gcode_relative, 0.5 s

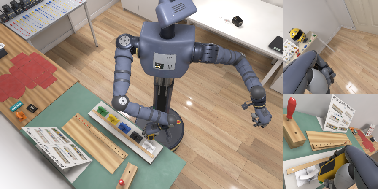R 415 -33 206, 1 -7 -100, 21 -97 7, 36, tips 9 17 124, 20 67 125, 4 69 126, -13 68 122, -28 87 110. L 302 566 343, 0 0 -100, -75 -67 0, 0, tips 21 -44 80, 18 -47 124, 6 -44 74, -10 -40 66, -22 -38 60. Base. Camera 897 37 1444, -53 -12 -84, -17 98 -3

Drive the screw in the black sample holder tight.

T1 G91 G1 X-42.7 Y-48.4 Z32.3 A10.7 B4.0 C-10.9 S20.4
T1 M100 (thumb) 1.6 1.0 0.1
